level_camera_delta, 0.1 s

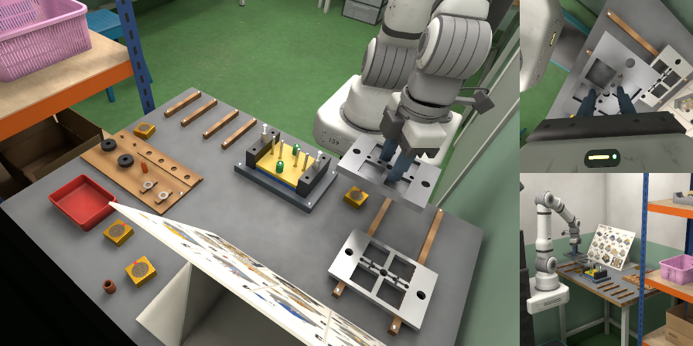R 261 409 405, 0 100 0, 7 0 -100, 38. Camera 545, 4 74 67, 100 -6 0

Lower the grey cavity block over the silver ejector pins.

R498490502500500500462
